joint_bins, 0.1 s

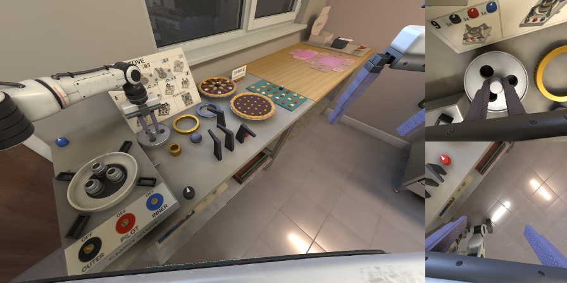R joints 123 73 -92 110 -70 114 -120, 361 -370 282, 0 0 -100, -34 -94 0, 128. L joints 90 23 -103 50 98 -80 -123, 617 230 38, 0 0 -100, 50 -87 0, 29. Torso joints 389. Base. Camera 149 -5 494, 65 -5 -76, -7 -100 0

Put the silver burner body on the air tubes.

128 128 128 127 128 128 128 255 136 129 128 129 131 120 123 0 127 128 128 128
